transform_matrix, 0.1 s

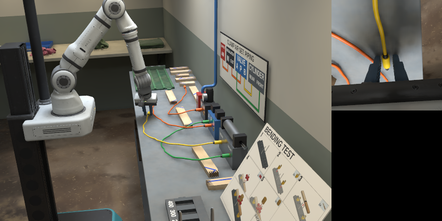R 446 132 15, 9 38 -92, -98 22 0, 22. Base. Camera 380 -1756 755, 8 93 -36, 99 -10 -4
matrix: -0.200 -0.976 0.088 0.446 -0.897 0.219 0.383 0.132 -0.393 -0.002 -0.920 0.015; gripper: 0.022
base: 0.000 0.000 0.000

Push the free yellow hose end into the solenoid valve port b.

matrix: -0.201 -0.976 0.089 0.446 -0.897 0.220 0.384 0.132 -0.394 -0.003 -0.919 0.014; gripper: 0.002
